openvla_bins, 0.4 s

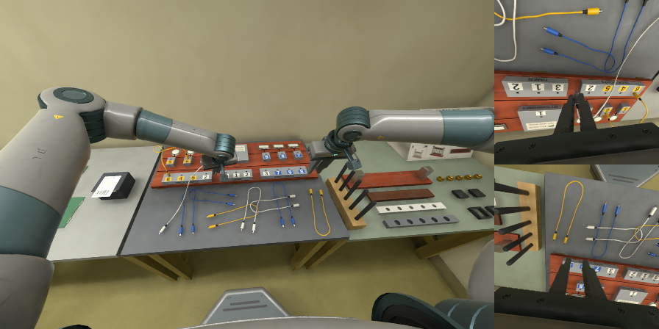R 264 21 649, -2 48 88, -100 6 -5, 26. L -142 27 749, -27 31 91, -92 20 -34, 11. Base. Camera 685, 0 -69 -73

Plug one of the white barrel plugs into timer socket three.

128 128 128 128 128 128 53 148 130 153 169 123 128 0 128 128 128
